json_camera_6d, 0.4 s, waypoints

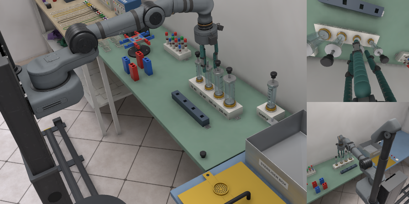R 252 -167 1645, 15 78 61, -98 3 21, 49. Base. Camera 1069, -13 -79 -60
{"arm": {"position": [0.252, -0.167, 1.645], "rotation": [-0.146, 0.623, -0.769, -0.978, 0.026, 0.207], "gripper": 0.049}, "base": [0.000, 0.000, 0.000]}

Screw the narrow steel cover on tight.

{"arm": {"position": [0.252, -0.167, 1.645], "rotation": [0.669, 0.373, -0.643, -0.729, 0.501, -0.467], "gripper": 0.049}, "base": [0.000, 0.000, 0.000]}
